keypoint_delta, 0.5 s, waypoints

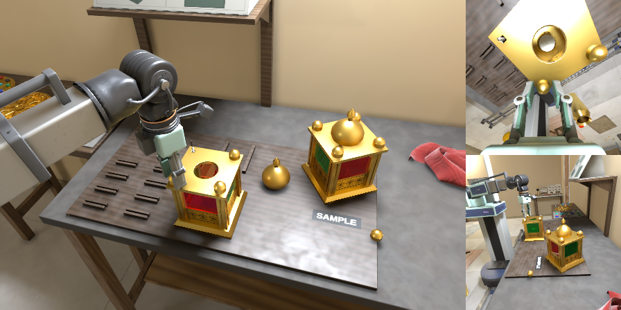R -150 485 481, 0 100 0, 62 0 -79, 34. Camera 659, -4 67 74, 100 6 0

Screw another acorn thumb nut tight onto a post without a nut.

R500500500482500439517500561
